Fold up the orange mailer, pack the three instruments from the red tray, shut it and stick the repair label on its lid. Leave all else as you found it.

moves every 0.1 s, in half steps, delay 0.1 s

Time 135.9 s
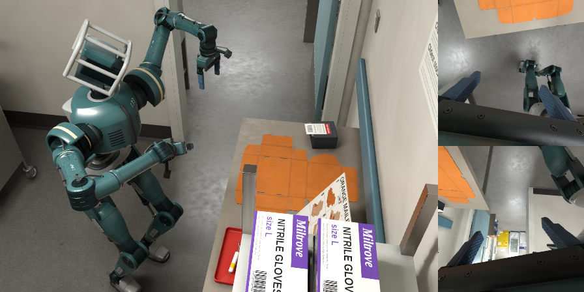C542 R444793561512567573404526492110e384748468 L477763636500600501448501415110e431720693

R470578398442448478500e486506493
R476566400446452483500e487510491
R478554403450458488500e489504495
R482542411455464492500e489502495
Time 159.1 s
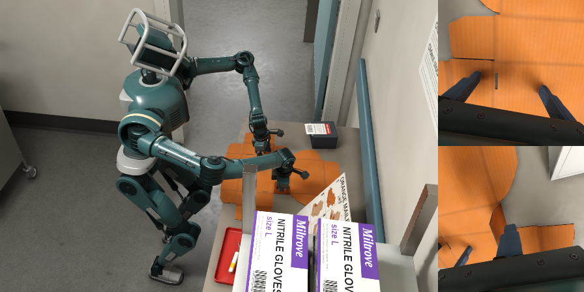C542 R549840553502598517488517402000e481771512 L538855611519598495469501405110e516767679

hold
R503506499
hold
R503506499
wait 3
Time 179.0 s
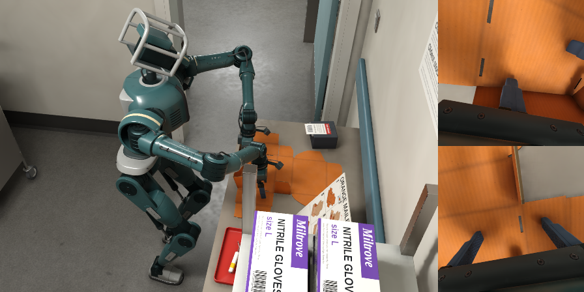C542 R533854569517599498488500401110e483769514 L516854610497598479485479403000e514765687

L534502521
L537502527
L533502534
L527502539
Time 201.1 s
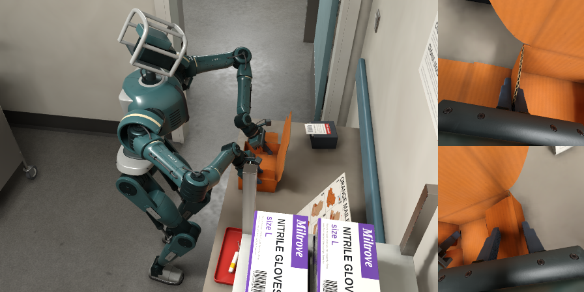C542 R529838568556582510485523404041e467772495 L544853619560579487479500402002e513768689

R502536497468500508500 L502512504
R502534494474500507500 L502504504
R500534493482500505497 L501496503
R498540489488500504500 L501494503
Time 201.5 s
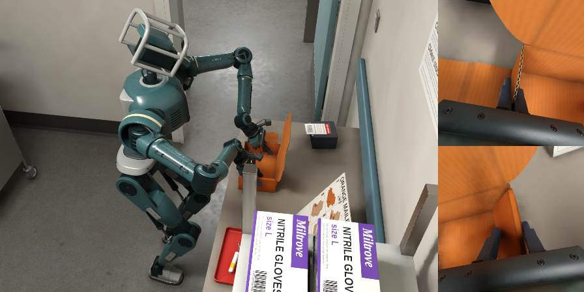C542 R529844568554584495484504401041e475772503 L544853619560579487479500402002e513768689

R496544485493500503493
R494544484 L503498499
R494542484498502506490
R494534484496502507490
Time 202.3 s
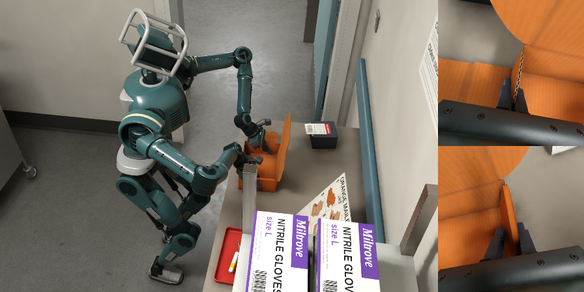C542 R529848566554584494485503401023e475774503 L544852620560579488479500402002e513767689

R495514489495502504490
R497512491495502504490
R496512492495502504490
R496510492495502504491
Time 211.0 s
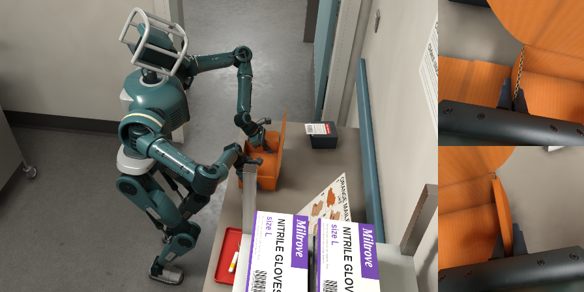C542 R528849565552585492484500401008e475774504 L545851620561578488480500402002e513766689

R499522497
R498528496
R498534496
R498538496
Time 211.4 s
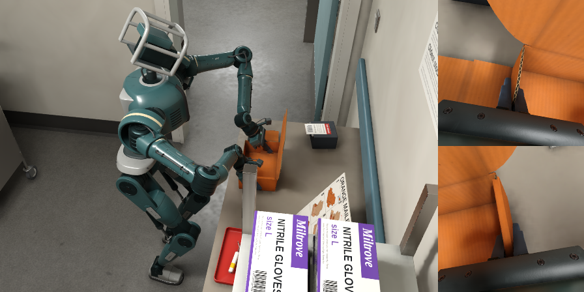C542 R528850565552585493485501401009e475775504 L545851620560579490481502402002e513766688

R496540495
R496540495
hold
hold
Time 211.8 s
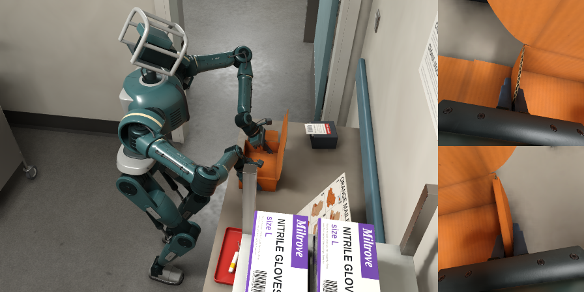C542 R529851565552585494485502401009e475775504 L544852621559580491481502402002e513766688

R496542495
R496544495
hold
hold
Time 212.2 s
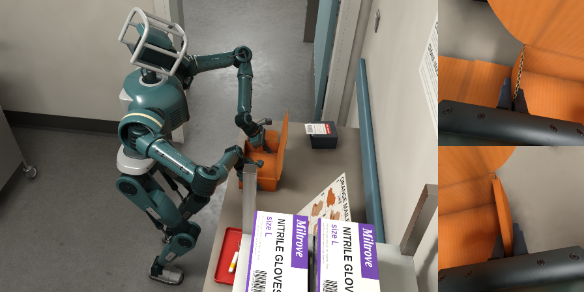C542 R529851565551586494485502401009e475775504 L544852621558581491482502402002e513766688

hold
hold
L503494495494504494513
L501494498
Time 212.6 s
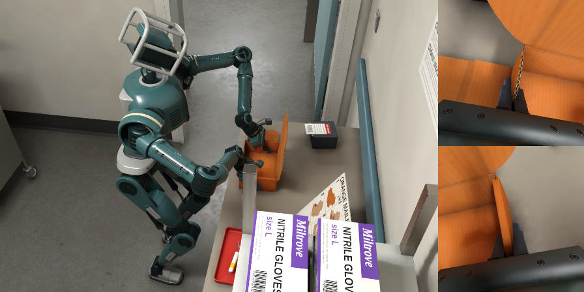C542 R529851565551586494485502401009e475775504 L544852621559581491482502402002e513766688

hold
hold
hold
hold
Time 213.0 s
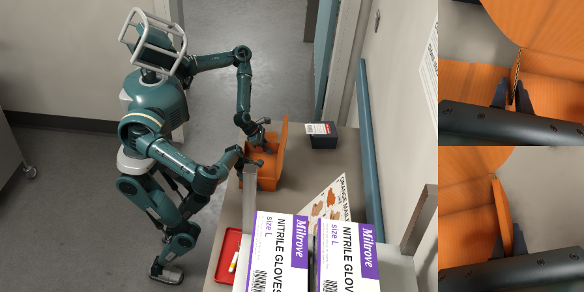C542 R529851566551586493485501401009e475776505 L544851621560579488480501402015e513766689

R493524493498502496490
R491508492498502496510
R490504493498500496507
R495504497498500496500
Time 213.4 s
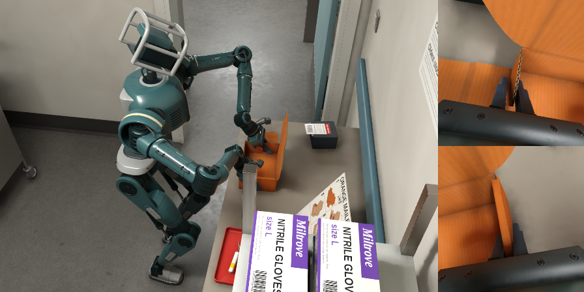C542 R528851565551586492484500401009e475775504 L544851621560579488480500402015e513766690

hold
R499508497
R501500498
R503494499498500499484
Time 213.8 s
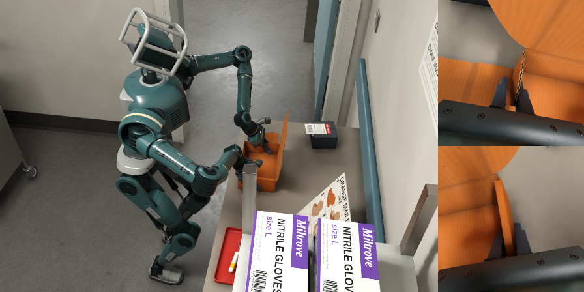C542 R528851565552585492484500401016e475775504 L544851620560579488480500402015e513766690

R504492501 L500502500
R503492499
hold
hold
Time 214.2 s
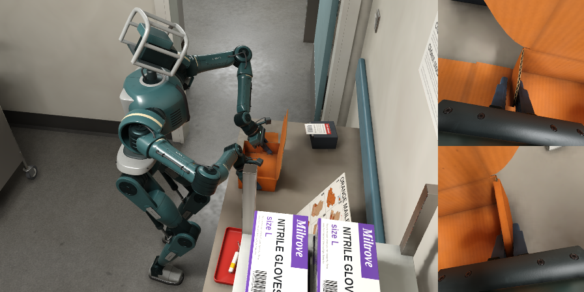C542 R528849565552585491484500401008e475774504 L544851620560579488480500402015e513766690

hold
R499508502501500498508
R499514502
R498518499
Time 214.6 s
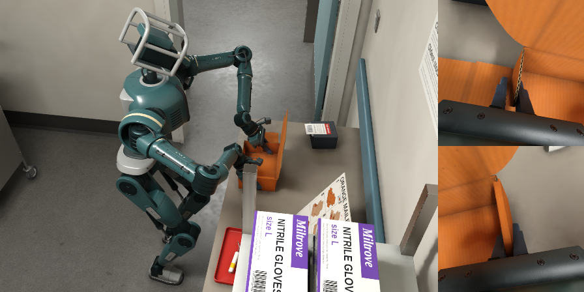C542 R528849565552585491484500401008e475775504 L544851620560579488480500402015e513766690

R499520497
R498526496
R498532496
R497536493
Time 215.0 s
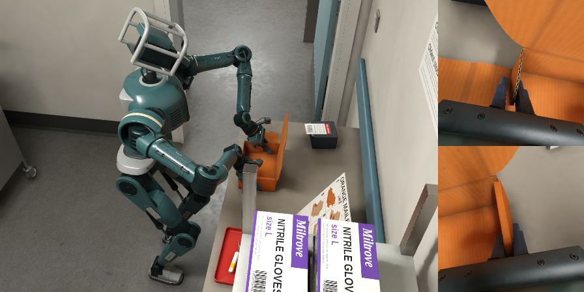C542 R528850565553585492484500401009e475775504 L544851621561579488480500402015e513766690

R497538493
R497538493
hold
hold
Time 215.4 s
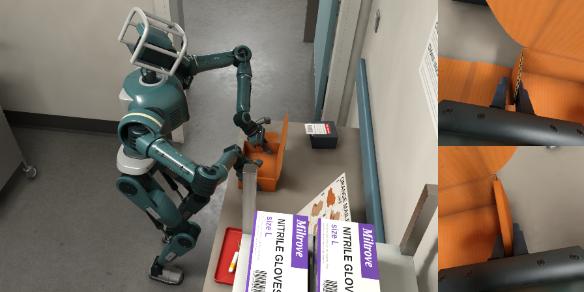C542 R528851565553585492484500401009e475776504 L544851621561579488480500402015e513766690

R494520494500500500508
R493506496498500499510
R495498497498500499505
R500494500
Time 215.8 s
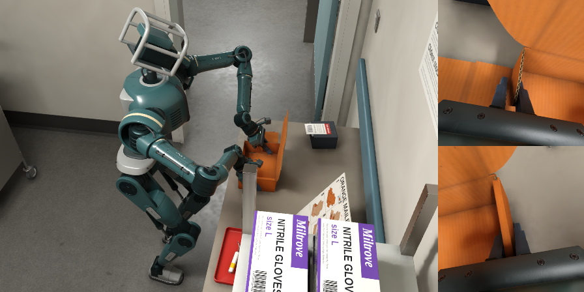C542 R528851565552585492484500401018e475776504 L544851621560579488480500402015e513766690

R504494501
R504494501498500499497
hold
R500498500498500499497
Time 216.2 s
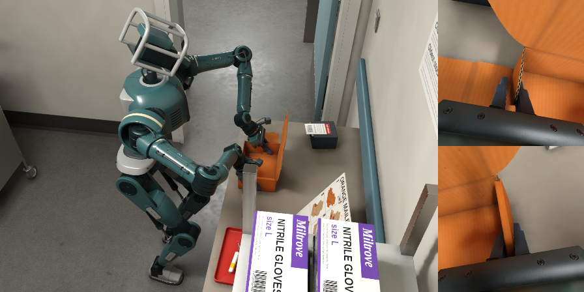C542 R528850565552585491484500401012e475775504 L544851620560579488480500402015e513766690

hold
hold
R500506500
R500512500
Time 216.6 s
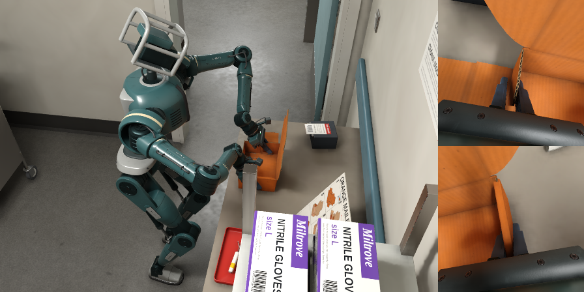C542 R528849565552585491484499401009e475775504 L544851620560579488480500402015e513766690

R498516499
R499518497500500500500
R499524497
R498528496
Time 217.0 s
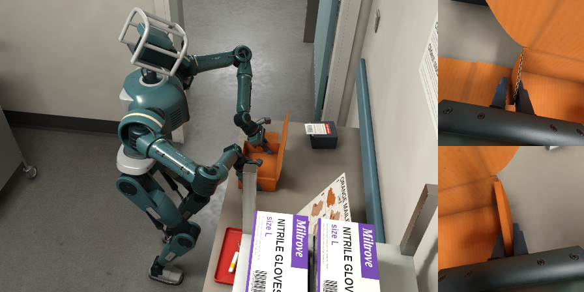C542 R528850565553585492484500401009e475775504 L544851621561579488480500402015e513766690

R498532496
R498534496
hold
hold
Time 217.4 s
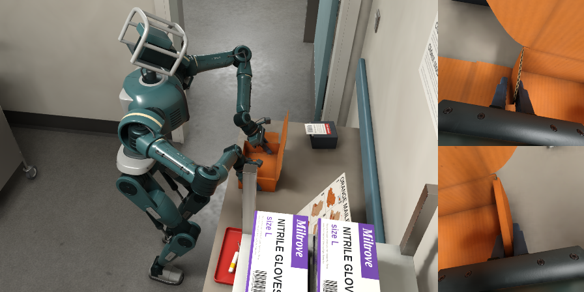C542 R528851565552585492484500401009e475776504 L544851621561579488480500402015e513766690

hold
hold
hold
hold
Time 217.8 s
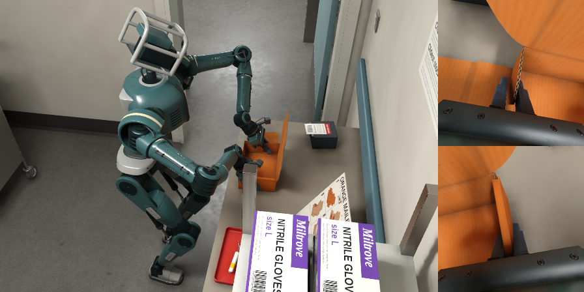C542 R528851565551585492484500401009e475776504 L544851621561579488480500402015e513766690

hold
hold
hold
hold
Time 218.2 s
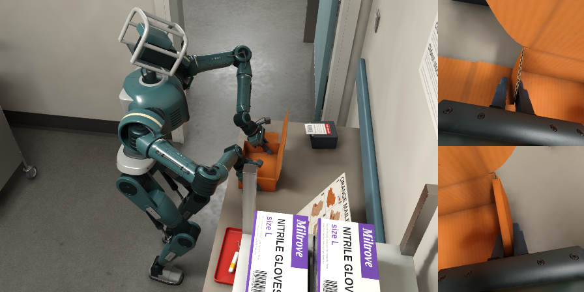C542 R528851565551586492484500401009e475776504 L544851621561579488480500402015e513766690

hold
hold
hold
hold
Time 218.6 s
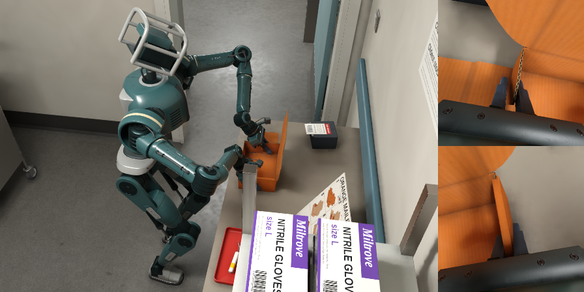C542 R528852565551586492484500401009e475776505 L544851621561579488480500402015e513766690

hold
hold
hold
hold
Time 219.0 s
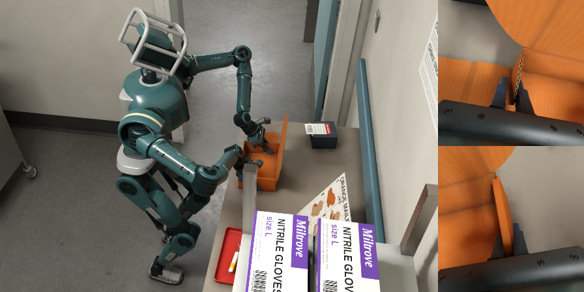C542 R528852565551586492484500401009e475776505 L544851621561579488480500402015e513766690

L503502499500500500485
hold
hold
hold
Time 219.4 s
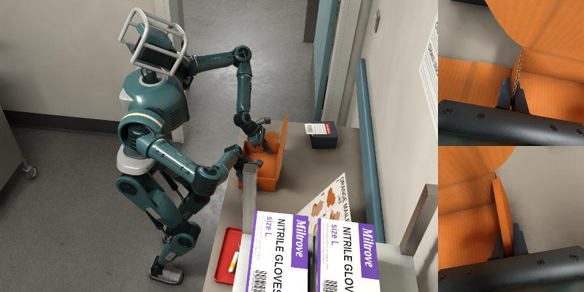C542 R528852565551586492484500401009e475776504 L544851620561578487480500402003e513766690

hold
L504502501501500506500
L504500501502500511500
L504498501503498514500
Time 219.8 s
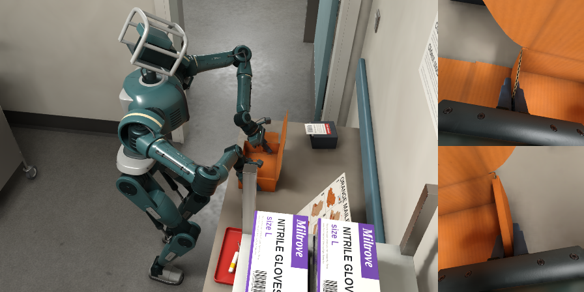C542 R528852565551586492484500401009e475776504 L544851620560579487479500402002e513766690

L504500501502498518500
L503500499
hold
hold
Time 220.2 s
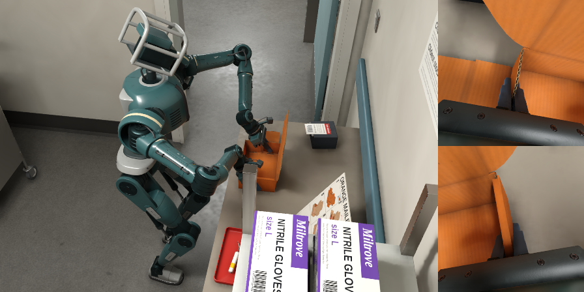C542 R528852565551586492483501401009e475776504 L544850620556582489479501402003e513764689

L502504501498498503500
R499528494 L502506501497498501518
R499532494e501512503
R500536493e501516506 L500502500497498501500
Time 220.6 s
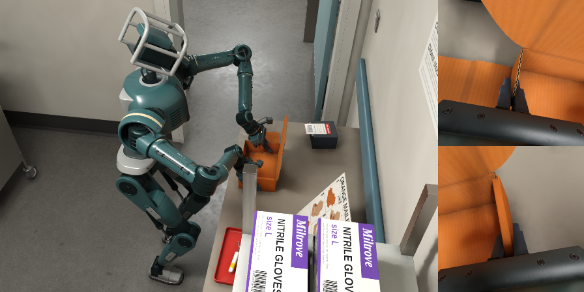C542 R528852565551586492483501401009e475776504 L544851621557581489479501402009e513765689

R500538493e499520504 L501502498
Re499520504
hold
L501502498
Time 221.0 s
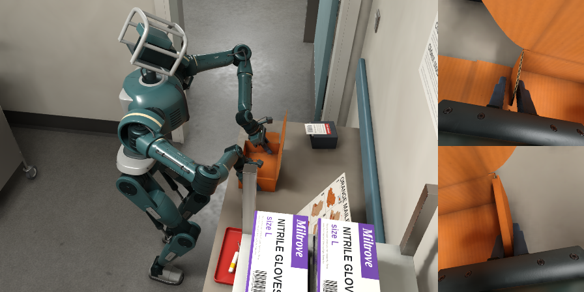C542 R528852565551586492483500401009e476775505 L544851621557581488480500402020e513765690

hold
hold
R500542493498498496497
R500546493
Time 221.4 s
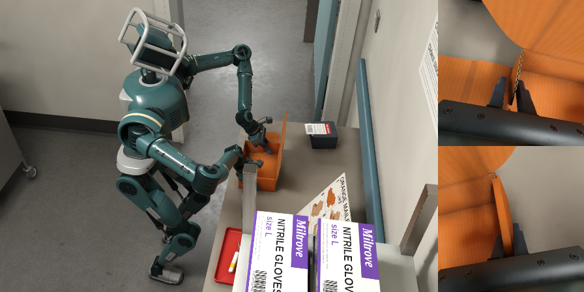C542 R528852565551586492483500401009e476775505 L544850621557581488480499402020e513765690

hold
R500548493
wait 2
R501524496498498496495
R501504496498498496510
R499500497498498496509
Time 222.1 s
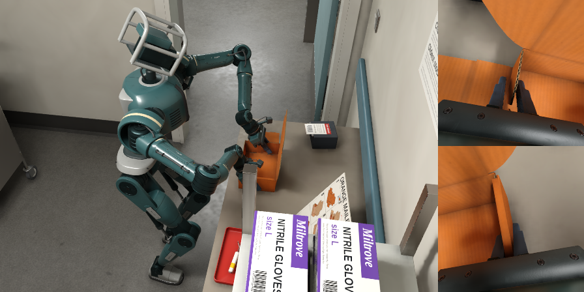C542 R528852565551586492483500401009e476775505 L544851621557581488480499402020e513765690

hold
hold
R501504498
R499498497
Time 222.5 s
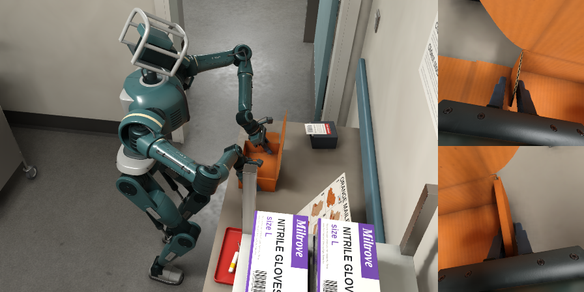C542 R528851565551585491484500401018e476775505 L544851620557581488480500402020e513765690

R501492498
hold
hold
R500500500
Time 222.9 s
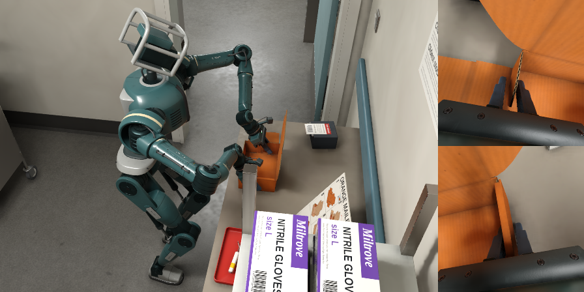C542 R528850565552585491484499401018e475774504 L544851620557581488480500402020e513765690

hold
R498502499498500499507 L500494500
R499504494490500501500 L494460501
R498506489481500504500 L492420502e492442516
R498510492483500503500 L488400504
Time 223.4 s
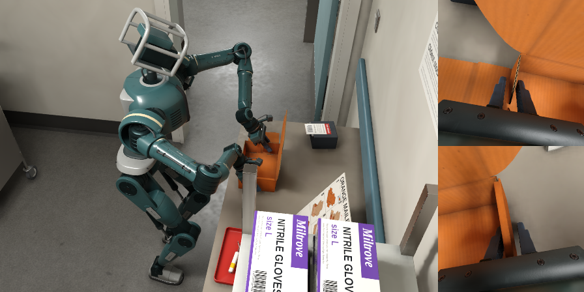C542 R528850564552585487484495401025e476774505 L544845621557581488480499402020e512763691

R499516497 L488402511
R499522497 L484428538492500504500
R499526497 L486456568484502509480
R498530496 L486490589479502513500e419520629
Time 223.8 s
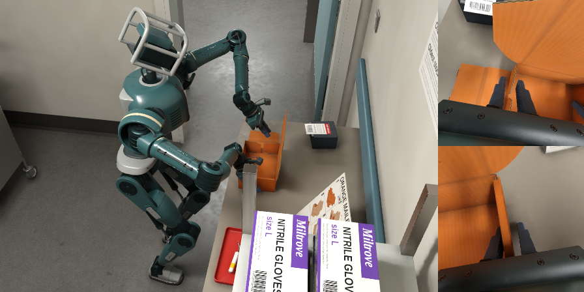C542 R528851564551585483484490402025e478774508 L541827626555582485480496402019e508751699

R501532496501500498493 L492512595478500514500e406542627
R500530500509502497500 L503526596478500512500e399556608
R502528504516502494479 L514530594478500507500e400550589
R502524501512502493500 L520532593481500504500e406542569
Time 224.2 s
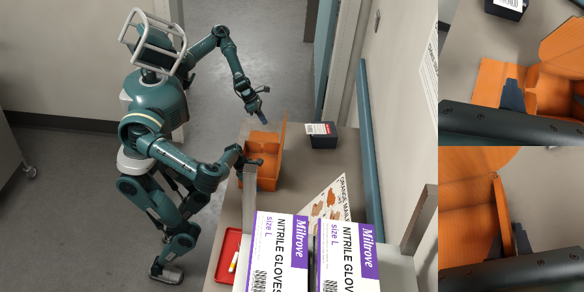C542 R528852565550586489485496401014e477775506 L539829645548583471480478404000e489757724

R502522497504502493500 L523534592481500504500e417532553
R502522494506502494500 L519550580478500504500e436528534
R502522494513502492500 L517564562475500505500
R501522496517502492500 L510582528475500505500
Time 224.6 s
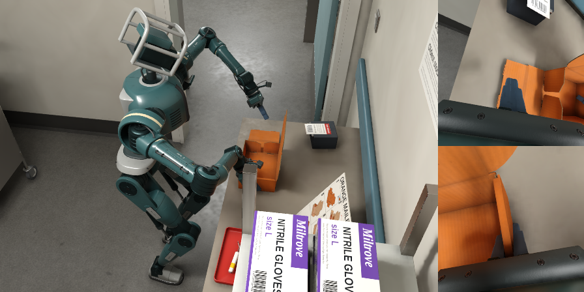C542 R528852565551586495484504401009e475775504 L542838663545579458481463409000e471765736

R502522497517500492500 L504588498476498503500
R502522497 L497562469486500503500
L493526457
L496504466
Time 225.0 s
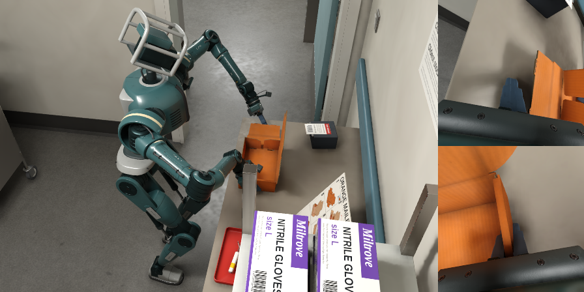C542 R528852565552585503484513402009e471776499 L542852661543573448482450415000e475768734

hold
hold
L501500498
hold
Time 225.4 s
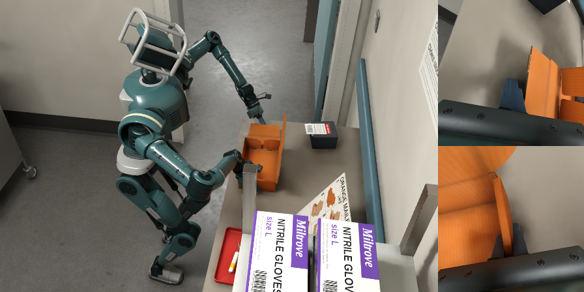C542 R528852565552585503484513402009e471776500 L542852658543574448482450415000e477769733

hold
L501490498
L501478496
R502522497493500496500 L502474494
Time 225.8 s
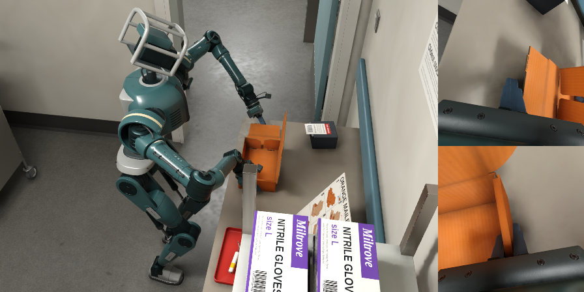C542 R528852565552585503484513402009e471776500 L542851658543574448482450415000e477769733

R501522498488500497500 L500480493
R502522497482500498500 L499482490
R502522497481500499500 L498478484
R502522497485500497500 L496466473
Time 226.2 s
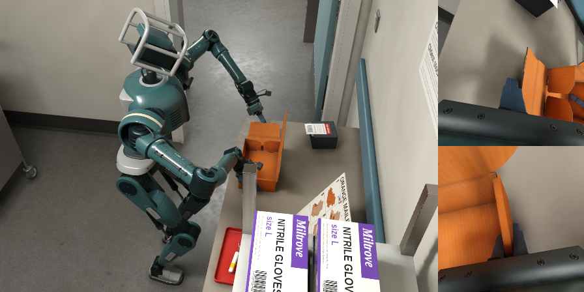C542 R528852565551586496484505401009e473776502 L541846656544574448482450415000e475768734

L496454466
L493448460499500502500
L494450455499500502522
L496456452
